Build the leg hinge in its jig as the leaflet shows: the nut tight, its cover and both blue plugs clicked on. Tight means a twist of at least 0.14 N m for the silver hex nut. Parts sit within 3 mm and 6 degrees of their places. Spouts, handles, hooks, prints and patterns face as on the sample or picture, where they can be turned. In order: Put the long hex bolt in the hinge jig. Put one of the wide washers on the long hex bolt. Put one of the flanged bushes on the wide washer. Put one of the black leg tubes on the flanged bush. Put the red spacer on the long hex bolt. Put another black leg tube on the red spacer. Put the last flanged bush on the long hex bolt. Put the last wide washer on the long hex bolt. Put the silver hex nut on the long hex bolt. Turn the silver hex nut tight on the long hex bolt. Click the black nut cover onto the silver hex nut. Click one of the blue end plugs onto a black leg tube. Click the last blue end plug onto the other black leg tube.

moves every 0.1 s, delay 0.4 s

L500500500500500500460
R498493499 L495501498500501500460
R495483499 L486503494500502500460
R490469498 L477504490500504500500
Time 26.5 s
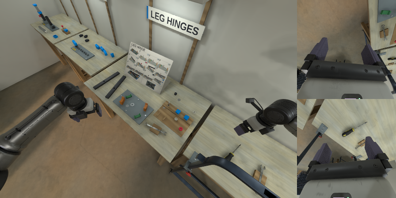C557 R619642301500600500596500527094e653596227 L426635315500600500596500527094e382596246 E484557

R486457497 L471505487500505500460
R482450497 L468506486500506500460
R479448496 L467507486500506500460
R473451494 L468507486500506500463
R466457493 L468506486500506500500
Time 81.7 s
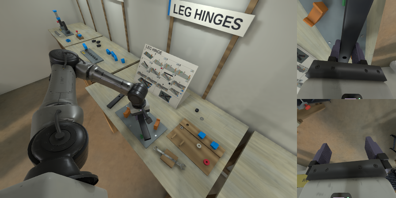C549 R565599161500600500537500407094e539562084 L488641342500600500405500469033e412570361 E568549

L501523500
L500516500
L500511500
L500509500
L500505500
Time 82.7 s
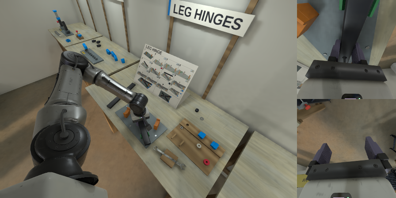C549 R565599161500600500537500407094e539562084 L488657342500600500405500469033e418574363 E568549

hold
hold
hold
L500498500500500500492
L500489500
L502479499
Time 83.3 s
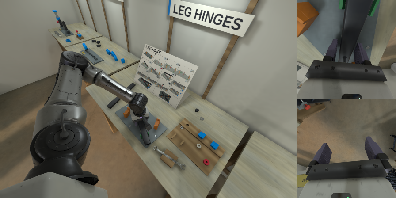C549 R565599161500600500537500407094e539562084 L487657342500600500405500469047e418574363 E568549

L509471494500497500500
L520469487500494500500
L534479478500491500500
L543492472500488500500
L548500469500487500500e560517513
L547503470500487500500e563515508
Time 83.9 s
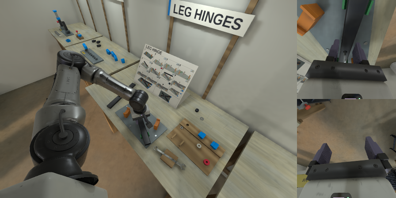C549 R565599161500600500537500407094e539562084 L489649341500600500405500468039e417572362 E568549

L547503470500487500500
L547504470500487500500
L547504469500487500500
L547504469500487499500
L546504470500487499500
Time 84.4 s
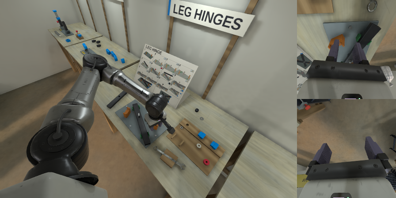C549 R565599161500600500537500407094e539562084 L510644327500600500414500449039e442580368 E568549

L546503470499487500500
L546503470499487500500
L547503470500487499500e551508476
L547505470500487499500e549508473
L546505471500487500500e546507471
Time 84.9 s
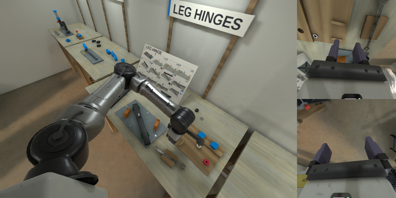C549 R565599161500600500537500407094e539562084 L535647311500600501429500430039e473589364 E568549

L541507473500488500500
L534508478500490499500
L521511486500494499500
L510512494500497500500
L503509498
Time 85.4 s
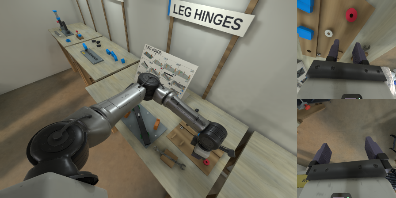C549 R565599161500600500537500407094e539562084 L560649295500600500448500415039e500594350 E568549

hold
hold
hold
L500509501
L500518501
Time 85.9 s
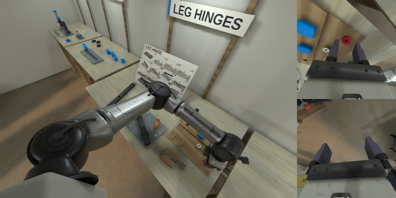C549 R565599161500600500537500407094e539562084 L570654288499600500457500410039e509597342 E568549

L500519500
L500513499
L500506500
hold
hold
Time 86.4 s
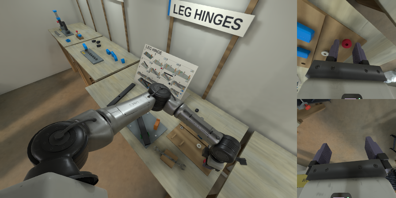C549 R565599161500600500537500407094e539562084 L570659289500600500457500410039e509599341 E568549

L500500500500500500461
hold
hold
hold
hold
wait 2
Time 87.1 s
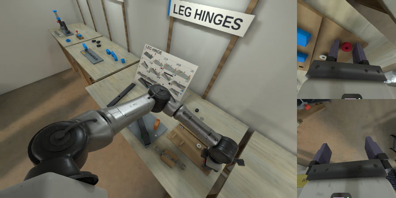C549 R565599161500600500537500407094e539562084 L570661288500600500457500410039e509601341 E568549

hold
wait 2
L496492503500499500500
L490483507500497500500
L478479517500494500500
L466481525500492500500
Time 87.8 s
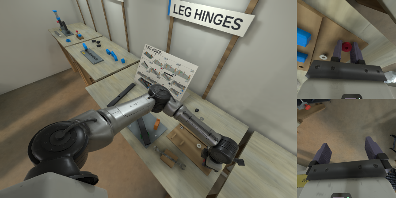C549 R565599161500600500537500407094e539562084 L570661288500600500457500410025e509601341 E568549

L457484530500490500500e459487532
L455487531500489500500e456486530
L455488531500489501500
L455488531500488501500
L455489532500488501500
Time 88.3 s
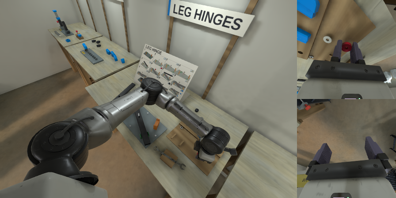C549 R565599161500600500537500407094e539562084 L559652296501600500466500406025e501598349 E568549

L455489532500489500500
L455489532500489500500
L455488532500489500500
L456488532500489501500
L456488531500489501500
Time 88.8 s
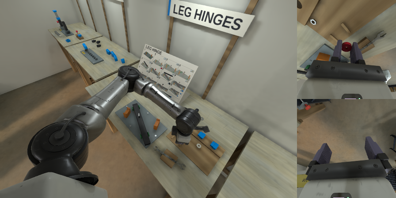C549 R565599161500600500537500407094e539562084 L536646313500600500486500401025e475591363 E568549

L456489531500488500500
L455489532500488500500
L455489532500489500500
L456490531500489501500
L460494529500490500500
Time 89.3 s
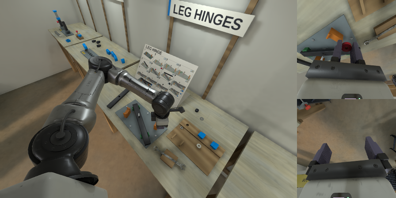C549 R565599161500600500537500407094e539562084 L512640330500600500506500400025e444582368 E568549

L465499525500491500500e460484483
L478506516500494500500e477494490
L490511507
L499508502
L500504501
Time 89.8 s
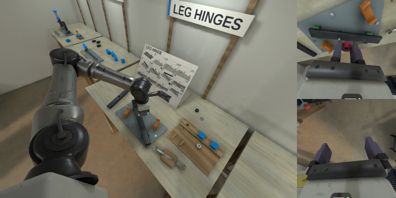C549 R565599161500600500537500407094e539562084 L489635346501600500526500404025e414569361 E568549

hold
hold
L500508500
L500515500
L500516500
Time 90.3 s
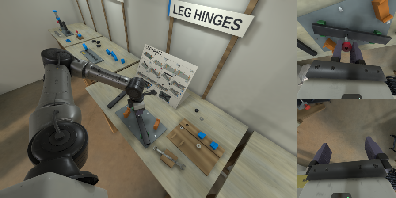C549 R565599161500600500537500407094e539562084 L485639349500600500530500405025e408568358 E568549

L500512500
L500506500
hold
hold
L500511500
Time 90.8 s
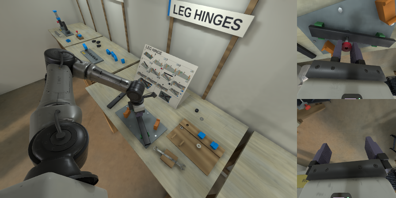C549 R565599161500600500537500407094e539562084 L485644349500600500530500405025e409569359 E568549

L500521500
L500522500
L500515499
L500508500
hold
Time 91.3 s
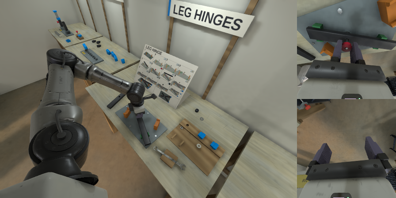C549 R565599161500600500537500407094e539562084 L485648349500600500530500405025e410569360 E568549

hold
hold
L500500500500500500513
hold
hold
hold
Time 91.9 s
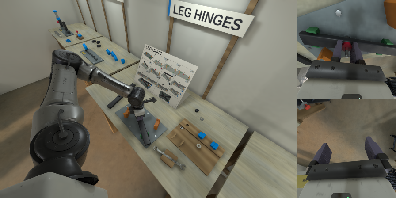C549 R565599161500600500537500407094e539562084 L485654349500600500530500405025e413571361 E568549

L500498500500500500508
L500488500
L499477501500499500500
L493466510500496500500
L487463521500492500500
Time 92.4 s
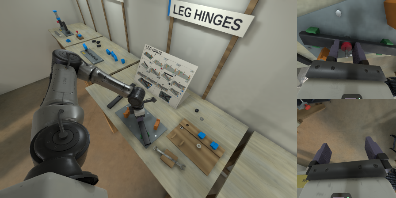C549 R565599161500600500537500407094e539562084 L485654349500600500530500405043e413571361 E568549

L478476534500488500500
L472494543500484500500e475491485
L469507547500482501500e481495488
L469513547500483500500
L469515548500483500500
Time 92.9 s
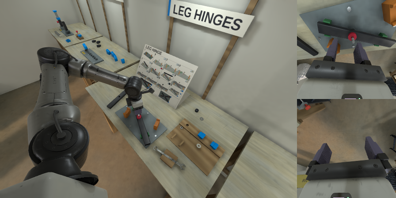C549 R565599161500600500537500407094e539562084 L482639355501600500537500407046e406566357 E568549

L469515548500482500500
L470515547501483500500
L471516545501483500500e502505502
L474517540500485501500
L479517533500488500500
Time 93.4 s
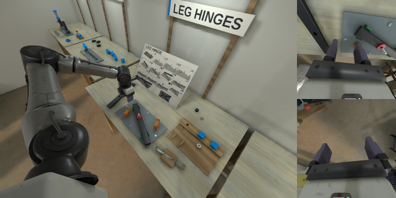C549 R565599161500600500537500407094e539562084 L465643380500600499564499423046e397562352 E568549

L487517521501492500500
L493515510501496500500
L498509503
L500503501
hold
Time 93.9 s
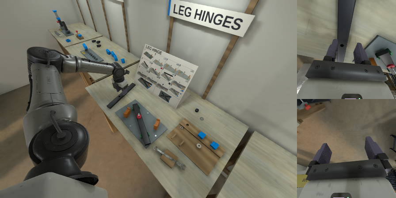C549 R565599161500600500537500407094e539562084 L452652401501600500582499443046e399564353 E568549

hold
L501509500
L501518500
L501518500
L500513499
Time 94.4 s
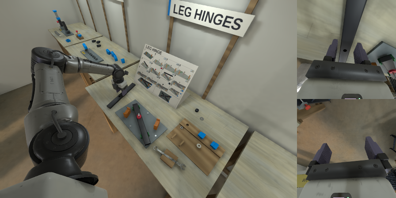C549 R565599161500600500537500407094e539562084 L451655402500600500583500445046e401565354 E568549

L499507500
hold
hold
L500500500500500500460
L500500500500500500460
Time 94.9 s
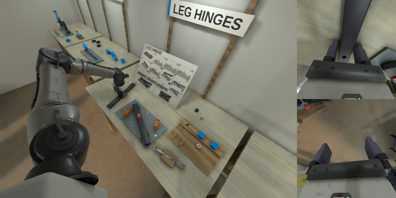C549 R565599161500600500537500407094e539562084 L451662402500600500583500445046e404567356 E568549

L500500500500500500460
hold
L500500500500500500460
L500500500500500500465
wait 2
L501490498
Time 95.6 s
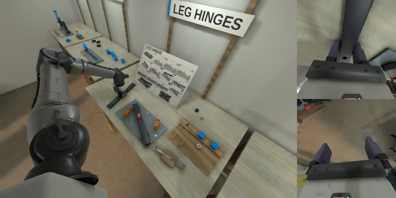C549 R565599161500600500537500407094e539562084 L451662402500600500583500445035e404567357 E568549

L504480495500503500500
L510475487500510500500
L518476477500517500500
L525480466500524500500e492498495
L530483460500529500500
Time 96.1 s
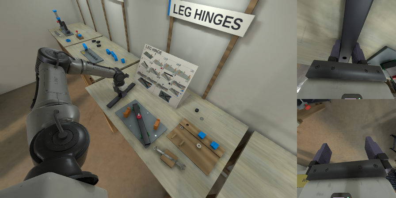C549 R565599161500600500537500407094e539562084 L451660402500600500583500445033e403567356 E568549

L532484457499531500500
L532484456499531501500
L533484457500531500500
L533484456500532500500
L532484456499532500500
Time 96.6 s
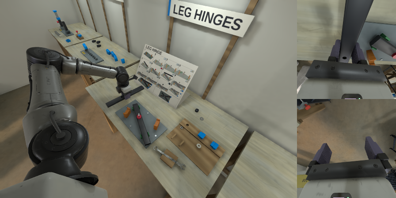C549 R565599161500600500537500407094e539562084 L463650386500600501555500417033e399565353 E568549

L532484457499531500500e517510510
L530486461500528500500e517511510
L527489464500526500500
L522494470499521500500
L517499477499516500500
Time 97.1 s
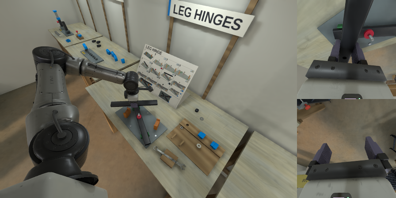C549 R565599161500600500537500407094e539562084 L480641363500600500500500400033e403565356 E568549

L510507486500510500500
L505511494500505500500
L501508498
hold
hold
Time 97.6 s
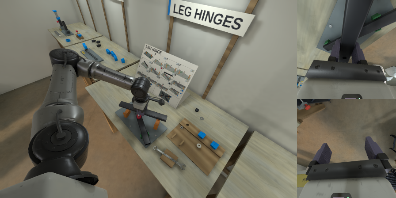C549 R565599161500600500537500407094e539562084 L491638347500600500461500408033e413570361 E568549

hold
L500506501
L500512501
L501516501
L500516501
L500513500
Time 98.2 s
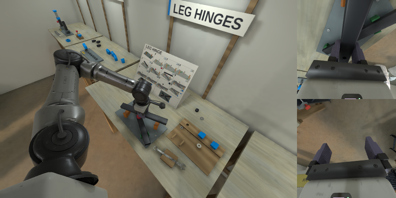C549 R565599161500600500537500407094e539562084 L492640346500600500459500409033e416571362 E568549

L500509500
L500507500
L500506500
L500504500
hold
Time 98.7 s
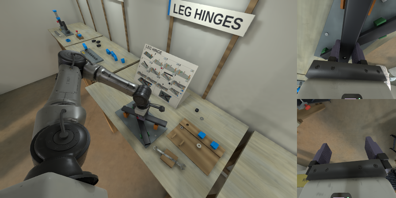C549 R565599161500600500537500407094e539562084 L492648346500600500459500409033e418572363 E568549

hold
L499500501
hold
hold
hold
L499500500500500500514
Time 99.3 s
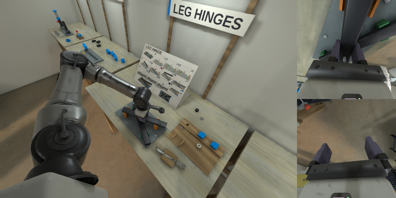C549 R565599161500600500537500407094e539562084 L492651346500600500459500409033e419573363 E568549

hold
L500500500
hold
hold
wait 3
L500494500500500500487
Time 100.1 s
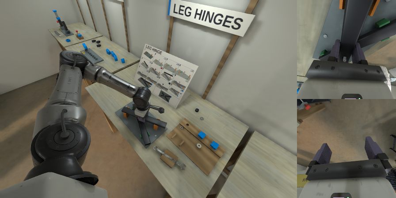C549 R565599161500600500537500407094e539562084 L492651346500600500459500409039e418573363 E568549

L500485500
L508477496500497500500
L521475489500491500500
L535481482500486500500
L544492478500484500500
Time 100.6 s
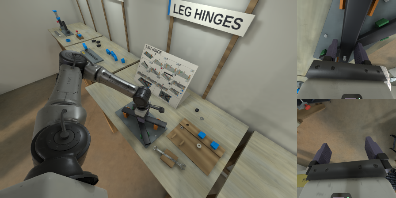C549 R565599161500600500537500407094e539562084 L492649346500600500459500409047e418573363 E568549

L547501476500482500500e555518510
L547506475500481500500e557516507
L548506475500481500500
L547507476500482500500
L547507476500482500500
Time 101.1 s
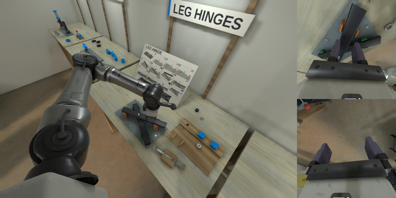C549 R565599161500600500537500407094e539562084 L507641338500600500479500402034e429577366 E568549

L547507475500481500500
L548506475500481500500
L547507476500482500500
L546507476500482499500
L545508476500482499500e546510480
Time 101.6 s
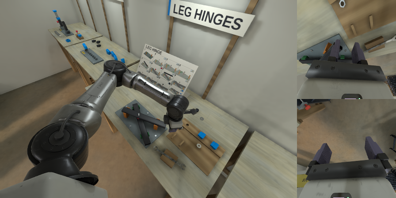C549 R565599161500600500537500407094e539562084 L532644325500600500513500401034e459586367 E568549

L542509479500484499500
L536510482500486500500
L524511487500490500500
L513513493500494500500
L505511498
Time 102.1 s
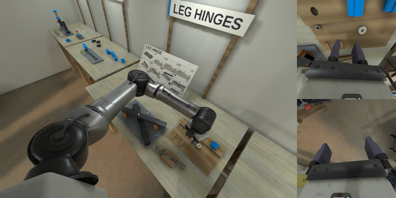C549 R565599161500600500537500407094e539562084 L557648313500600500545500411034e486593358 E568549

hold
hold
hold
L500507500
L499514500
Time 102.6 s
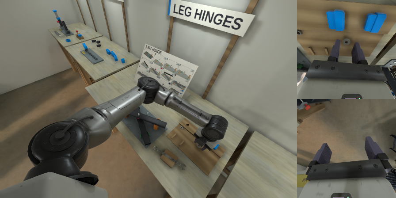C549 R565599161500600500537500407094e539562084 L566654308499600500556500417034e498598351 E568549

L499514500
L499510500
L500505500
hold
hold
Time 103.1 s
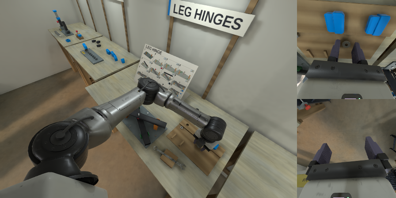C549 R565599161500600500537500407094e539562084 L566657308500600500556500417034e497599350 E568549

L500500500500500499466
hold
hold
hold
hold
hold
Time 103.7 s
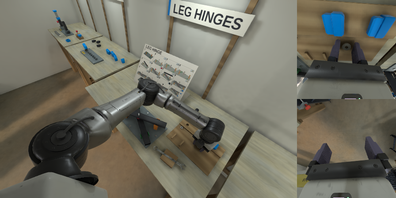C549 R565599161500600500537500407094e539562084 L566659308500600500556500417034e497600350 E568549

hold
hold
hold
hold
L499490501
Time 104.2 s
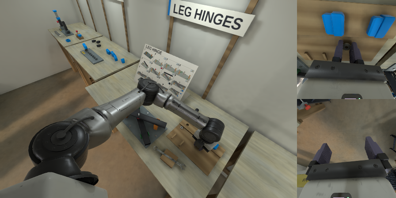C549 R565599161500600500537500407094e539562084 L566659308500600500556500417021e497600350 E568549

L495479503
L480475511
L464477518e468483522
L454482523500500501500
L451486525
L451488525
L451488524
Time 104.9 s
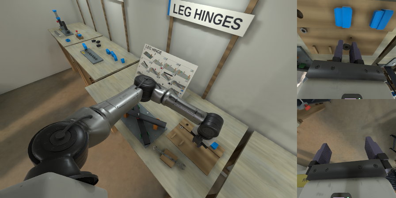C549 R565599161500600500537500407094e539562084 L561651311501600500556499417021e493597353 E568549

L451488524
L452488525
L452488525
L452488524
L451488524
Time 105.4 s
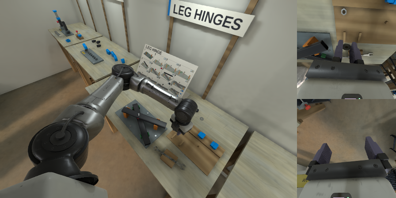C549 R565599161500600500537500407094e539562084 L535644324500600500556500417021e468590365 E568549

L451488525
L452487525
L453488524
L455492523
L460498520e456483482
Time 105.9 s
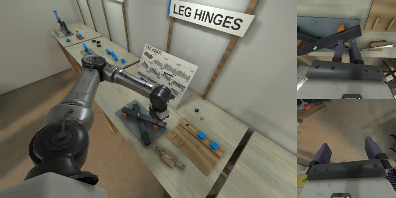C549 R565599161500600500537500407094e539562084 L509637337500600500556500417021e438580367 E568549

L474506513
L490512506
L499510501
L501504500
hold
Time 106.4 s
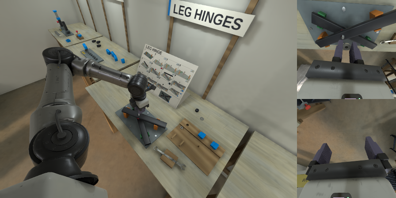C549 R565599161500600500537500407094e539562084 L486633348500600500556500417021e410567359 E568549

hold
L500508500
L500515500
L500516500
L500512500
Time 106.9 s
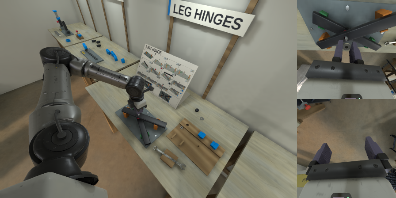C549 R565599161500600500537500407094e539562084 L485636349500600500556500417021e408567358 E568549

L500506500
hold
hold
L500505500
L500510500
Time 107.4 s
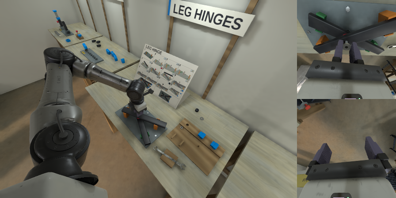C549 R565599161500600500537500407094e539562084 L485643349500600500556500417021e409568359 E568549

L500511500
L500508500
L500508500
hold
hold
L500498500
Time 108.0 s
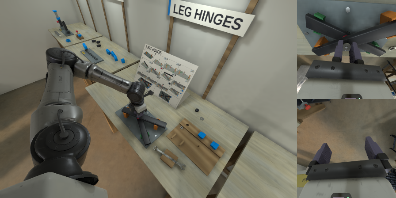C549 R565599161500600500537500407094e539562084 L485645349500600500556500417021e410568360 E568549

L500488500
L500480500
L500479500
L500487500
hold
L500499500
